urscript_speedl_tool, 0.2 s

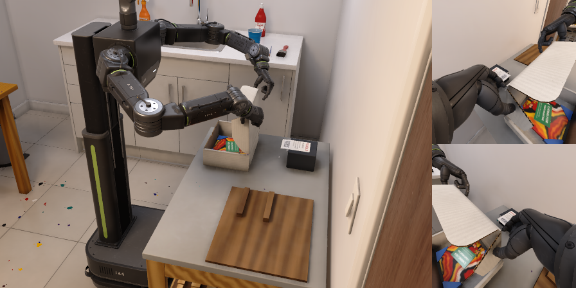R 142 722 1381, -15 83 54, 97 2 23, 26, tips 10 13 104, 13 65 105, 5 37 62, -8 34 55, -18 33 50. L 197 721 1606, -38 83 -41, -76 -2 65, 26, tips 11 -12 104, 13 -65 105, 5 -37 62, -8 -34 55, -18 -33 50. Base. Camera 1763, 1 51 86, 100 -2 0

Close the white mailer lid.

speedl(in_tool([0.011, -0.003, 0.007, -0.01, 0.01, -0.01]), a=5) # right
rq_move(169) # right
set_thumb([0.004, -0.006, -0.003]) # right
set_index([0.000, 0.000, 0.000]) # right
set_middle([0.000, 0.000, 0.000]) # right
set_ring([0.000, 0.000, 0.000]) # right
set_little([0.000, 0.000, 0.000]) # right
speedl(in_tool([0.011, 0.001, 0.010, 0.02, -0.02, 0.02]), a=5) # left
rq_move(174) # left
set_thumb([0.000, 0.000, 0.000]) # left
set_index([0.000, 0.000, 0.000]) # left
set_middle([0.000, 0.000, 0.000]) # left
set_ring([0.000, 0.000, 0.000]) # left
set_little([0.000, 0.000, 0.000]) # left
set_base([0.000, 0.000, 0.00])
